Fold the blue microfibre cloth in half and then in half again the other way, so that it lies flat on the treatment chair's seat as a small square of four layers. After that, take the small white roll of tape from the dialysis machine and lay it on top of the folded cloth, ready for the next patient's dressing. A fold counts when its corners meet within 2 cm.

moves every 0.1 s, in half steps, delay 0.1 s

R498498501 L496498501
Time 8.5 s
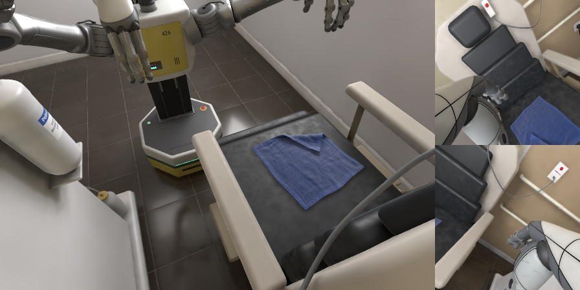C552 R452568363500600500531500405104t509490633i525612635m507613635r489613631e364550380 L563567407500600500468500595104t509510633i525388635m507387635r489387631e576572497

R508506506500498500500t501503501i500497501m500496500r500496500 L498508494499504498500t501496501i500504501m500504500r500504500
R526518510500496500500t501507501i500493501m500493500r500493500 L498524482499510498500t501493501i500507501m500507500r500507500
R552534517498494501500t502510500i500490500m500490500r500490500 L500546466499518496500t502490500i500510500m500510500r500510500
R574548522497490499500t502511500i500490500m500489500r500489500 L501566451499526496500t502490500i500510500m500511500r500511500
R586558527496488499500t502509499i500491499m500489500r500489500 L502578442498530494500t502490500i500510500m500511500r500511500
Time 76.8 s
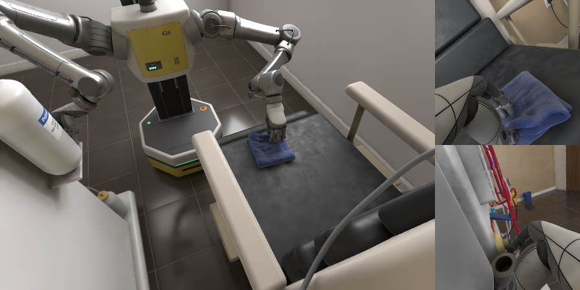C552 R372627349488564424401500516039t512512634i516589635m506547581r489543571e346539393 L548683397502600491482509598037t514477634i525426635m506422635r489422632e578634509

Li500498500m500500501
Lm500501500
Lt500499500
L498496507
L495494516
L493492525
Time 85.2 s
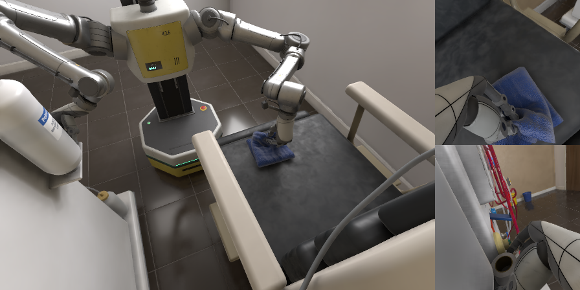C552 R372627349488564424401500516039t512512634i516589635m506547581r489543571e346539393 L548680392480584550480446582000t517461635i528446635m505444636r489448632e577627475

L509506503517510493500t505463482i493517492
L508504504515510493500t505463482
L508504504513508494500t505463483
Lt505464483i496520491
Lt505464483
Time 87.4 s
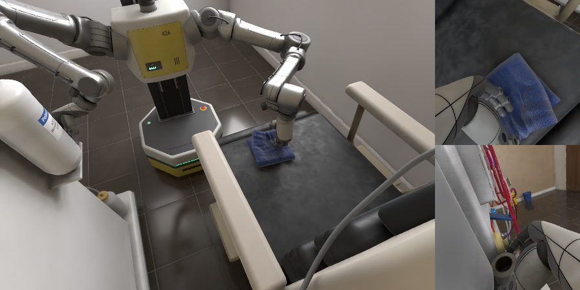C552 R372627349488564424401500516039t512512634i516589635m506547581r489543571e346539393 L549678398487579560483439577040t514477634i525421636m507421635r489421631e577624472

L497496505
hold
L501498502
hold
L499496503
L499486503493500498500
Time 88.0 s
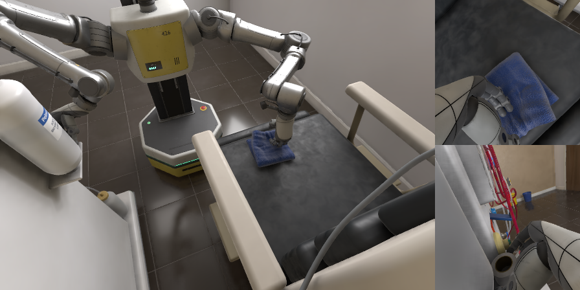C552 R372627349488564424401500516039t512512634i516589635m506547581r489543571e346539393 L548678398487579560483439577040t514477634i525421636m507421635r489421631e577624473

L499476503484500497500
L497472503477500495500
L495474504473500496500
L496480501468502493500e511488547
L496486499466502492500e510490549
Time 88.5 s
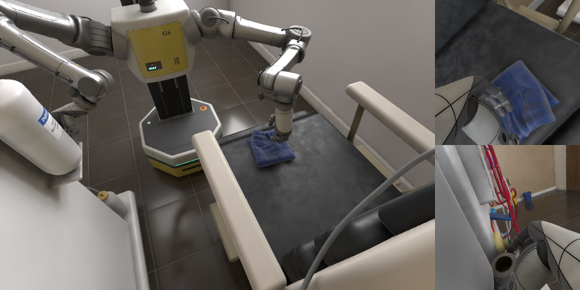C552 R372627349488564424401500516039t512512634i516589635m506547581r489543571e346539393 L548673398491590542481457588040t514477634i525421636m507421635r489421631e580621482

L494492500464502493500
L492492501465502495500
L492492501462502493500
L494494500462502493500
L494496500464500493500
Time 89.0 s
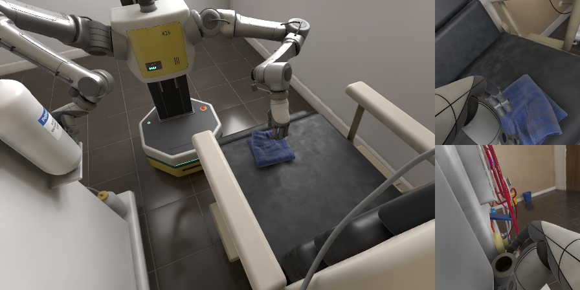C552 R372627349488564424401500516039t512512634i516589635m506547581r489543571e346539393 L547671396498599511482489598040t514477634i525421636m507421635r489421631e581621497

L494496500468500493500
L494496500473502496500
L496498501482502497500
L498498501491500499500
hold
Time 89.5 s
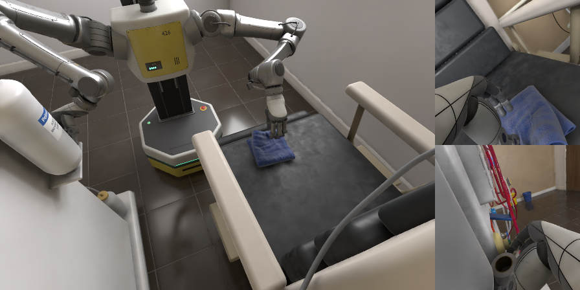C552 R372627349488564424401500516039t512512634i516589635m506547581r489543571e346539393 L546671395502600491482509598040t514477634i525421636m507421635r489421631e580625505

hold
hold
L494498508493502498500
L486498515485506499500
L478498524477510499500
L474498529470512499500
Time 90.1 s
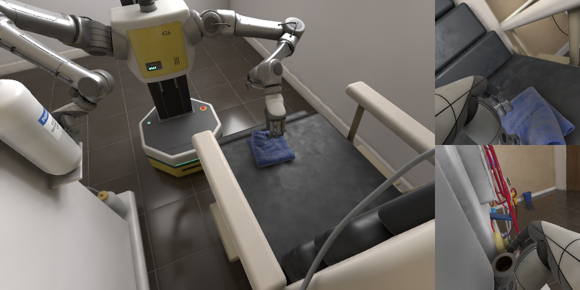C552 R372627349488564424401500516039t512512634i516589635m506547581r489543571e346539393 L544671396502599484485516598040t514477634i525421636m507421635r489421631e579626511

L471500533466514500500
L471500533465514501500
L471502533464514499500
L473504532466514498500
L477512526468514498500
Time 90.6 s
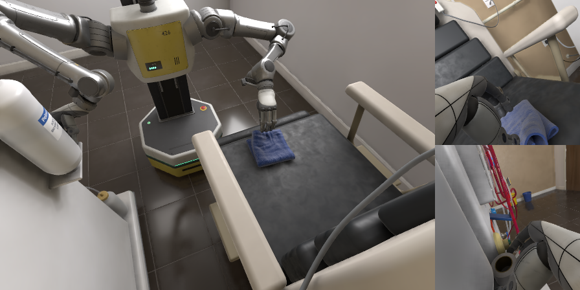C552 R372627349488564424401500516039t512512634i516589635m506547581r489543571e346539393 L537670403499589455497545589040t514477634i525421636m507421635r489421631e571641531

L481518519468514500500
L485524513468512500500
L487526511470510499500
L490524509477508499500
L492518507484508501500
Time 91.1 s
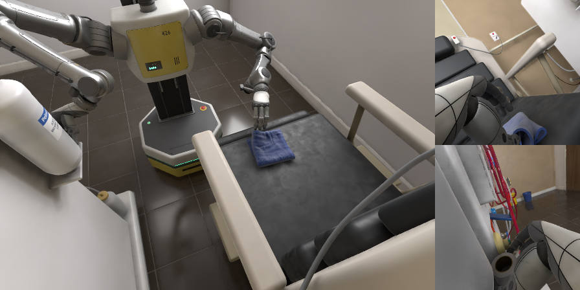C552 R372627349488564424401500516039t512512634i516589635m506547581r489543571e346539393 L533675407494574433506567574040t514477634i525421636m507421635r489421631e553662544

L495508504492504501500
hold
hold
L498502488
L497504478
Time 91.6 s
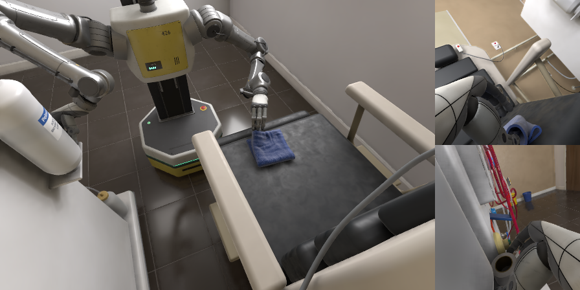C552 R372627349488564424401500516039t512512634i516589635m506547581r489543571e346539393 L532677407492571430508571570040t514477634i525421636m507421635r489421631e550665545

L497504472
L497504472
L497502472
L496500476
L493498479
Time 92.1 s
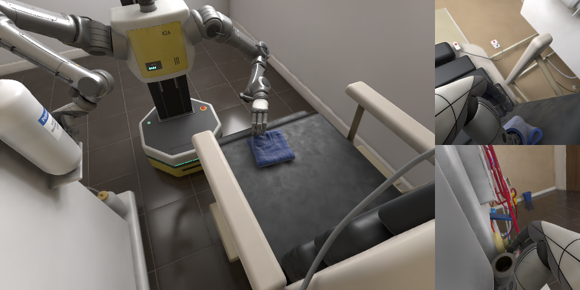C552 R372627349488564424401500516039t512512634i516589635m506547581r489543571e346539393 L531678399492571430508571570040t514477634i525421636m507421635r489421631e552668537

L490498482498498501500
L486496488496496501500
L481494494496496499500
L480494496496496499500
L482496497
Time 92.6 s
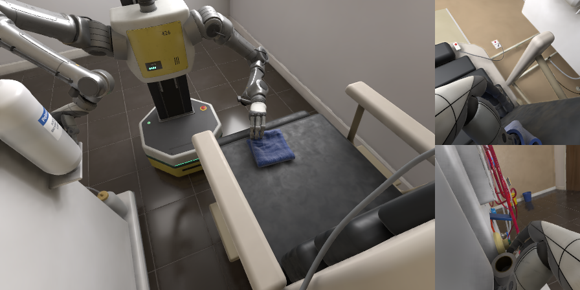C552 R372627349488564424401500516039t512512634i516589635m506547581r489543571e346539393 L528678395494569428506572569040t514477634i525421636m507421635r489421631e548674533

L489498497498498501500
L496498499
hold
hold
L501498496
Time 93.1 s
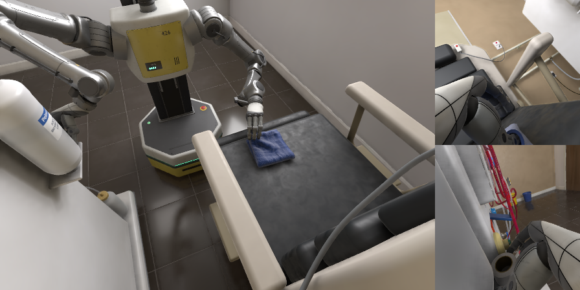C552 R372627349488564424401500516039t512512634i516589635m506547581r489543571e346539393 L526678395494568427505573568040t514477634i525421636m507421635r489421631e546676533

L501500489
L501500485
L501502491
L501500508
L498500526
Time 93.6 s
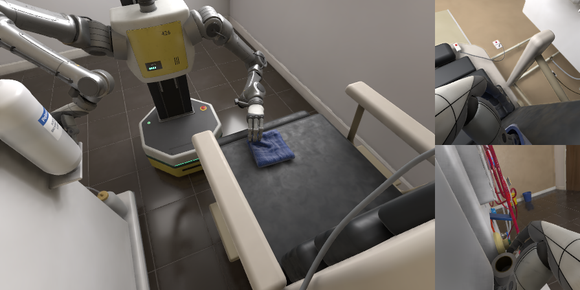C552 R372627349488564424401500516039t512512634i516589635m506547581r489543571e346539393 L527678394494568427505573568040t514477634i525421636m507421635r489421631e546676531

L498498539
L498498545
L500498551
L508496556
L534496554
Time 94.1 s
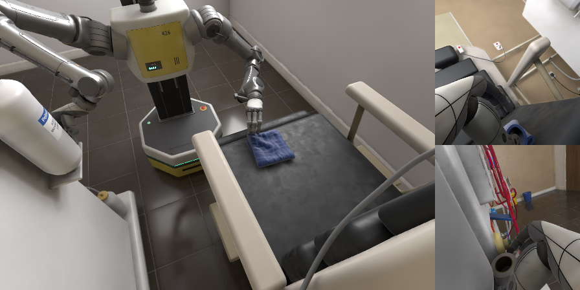C552 R372627349488564424401500516039t512512634i516589635m506547581r489543571e346539393 L527678405494568427505573568040t514477634i525421636m507421635r489421631e543673544

L566496548502500499500
L585496542504498499500
L586496537504498499500
L571496530504498499500
L551498521
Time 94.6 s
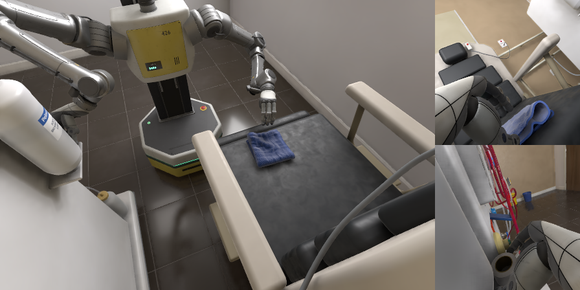C552 R372627349488564424401500516039t512512634i516589635m506547581r489543571e346539393 L546677416495570429505571570040t514477634i525421636m507421635r489421631e548659555

L526498510
L508498504500498500500
hold
L498498501
Lt500498500i500502500m500502500r500502500
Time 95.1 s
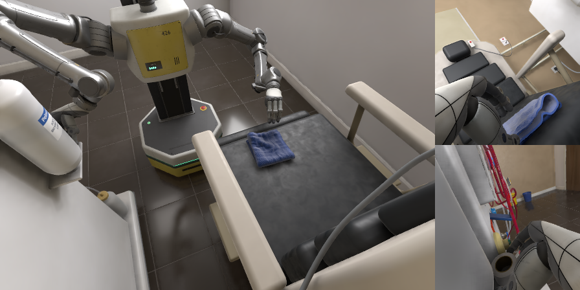C552 R372627349488564424401500516039t512512634i516589635m506547581r489543571e346539393 L550677417495571429504571570040t514477634i525421636m507421635r489421631e548657556

L501494496506498500500i500501500m500501500r500504500
L503490489515496499500t501491498i500505499m500502499
L505482482521492501500t500499500i500502500m500501500r500501500
L507476477528490502500t500497500i500502500r500501500e579412458
L508478474532490502500t500491498i499505499m500503500e587390444
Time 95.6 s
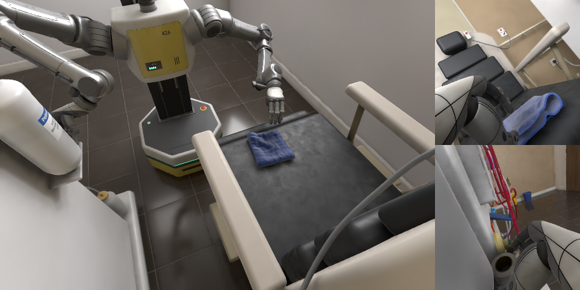C552 R372627349488564424401500516039t512512634i516589635m506547581r489543571e346540393 L551675414498580440500560580033t515473634i525425635m507423635r489424631e559646551

L508480472532490500500t500500501i500501500m500502500e581384432
L508486472534488502500e568390425
L511490469534488502500t499506501e558396418
L511494469534490502500e546404409
L513496468534488500500i500499500e536422415
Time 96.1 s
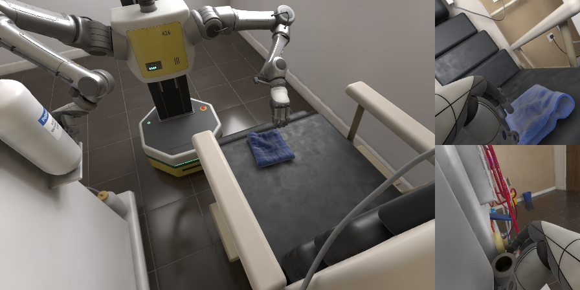C552 R372627349487564424401500517039t512512634i516589635m506547581r489543571e346540393 L555673406501595470489530595031t515473634i525426635m507425635r489425631e576618531

L512496471532488500500e525444422
L510496474530490501500
L508496479523492501500
L503496484515496499500
L500498494508498499500
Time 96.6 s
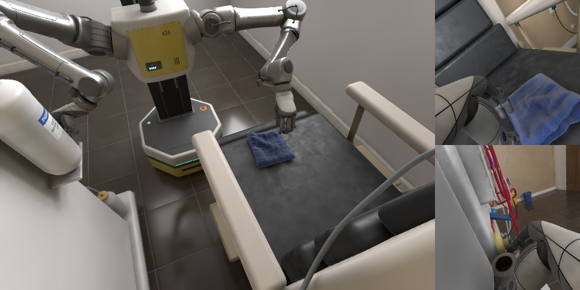C552 R372627349488564424401500516039t512512634i516589635m506547581r489543571e346539393 L557674401502599490482510598032t515473634i525425635m507425635r489425631e581611515

L499496498
hold
hold
L477498501501500502500
L454496502501500504500
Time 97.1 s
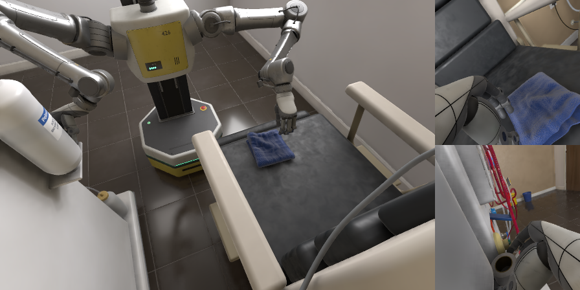C552 R372627349488564424401500516039t512512634i516589635m506547581r489543571e346539393 L554673401501600491482508598032t515473634i525425635m507425635r489425631e581611514

L432496503504500505500
L417496504506500506500
L406494503508502506500
L406496503509502508500
L422506504506500506500
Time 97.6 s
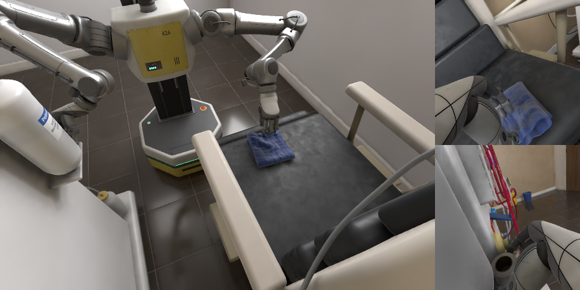C552 R372627349488564424401500516039t512512634i516589635m506547581r489543571e346539393 L535673402496600497482503598032t515473634i525425635m507425635r489425631e581621504

L442518504504500505500
L467526502
L490530501
L503530501
L505526503
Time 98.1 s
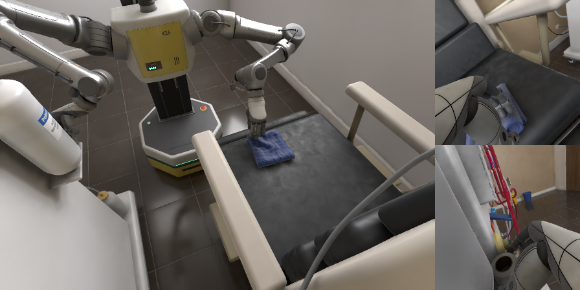C552 R372627349488564424401500516039t512512634i516589635m506547581r489543571e346539393 L527680403493600498482500598032t515473634i525425635m507425635r489425631e579630501

L507524502
L504520501
L502510499
L500500500500500500500
L501484502
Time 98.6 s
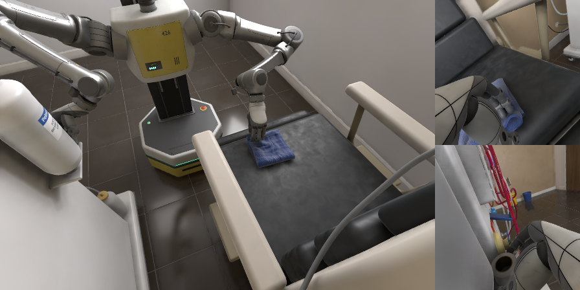C552 R372627349488564424401500516039t512512634i516589635m506547581r489543571e346539393 L528684403493600499482500598032t515473634i525425635m507425635r489425631e578633502

L503470501e507472496
L505460503
L509458503
L525458507497500497500
L545462511494500494500
